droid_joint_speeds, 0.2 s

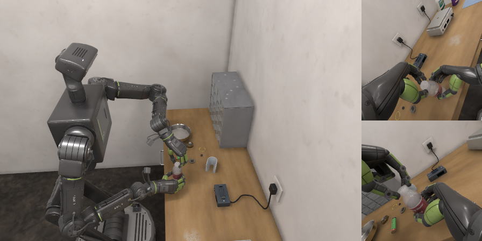R joints -14 24 -25 116 -5 -19 99, 416 -70 68, 42 85 -33, 89 -45 -1, 40, tips 15 19 124, 22 75 125, 4 75 125, -12 72 121, -28 72 109. L joints 72 19 -86 112 41 -75 61, 423 -63 147, 1 -1 -100, -83 56 -1, 21, tips 13 -27 124, 24 -64 126, 6 -62 124, -9 -40 62, -21 -39 55. Torso joints 461. Camera 390 -919 1074, 5 79 -61, 100 -7 -1

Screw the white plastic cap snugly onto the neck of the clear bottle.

[0.00, 0.00, 0.00, 0.00, 0.00, 0.00, 0.00, 0.74, 0.000, 0.000, 0.000, 0.000, 0.000, 0.000, 0.000, 0.000, 0.000, 0.000, 0.000, 0.000, 0.000, 0.000, 0.000, 0.00, 0.00, 0.00, 0.00, 0.00, 0.00, 0.00, 0.72, -0.001, 0.026, 0.006, -0.003, -0.023, 0.001, 0.003, -0.022, 0.002, 0.000, 0.000, 0.000, 0.000, 0.000, 0.000, 0.000]
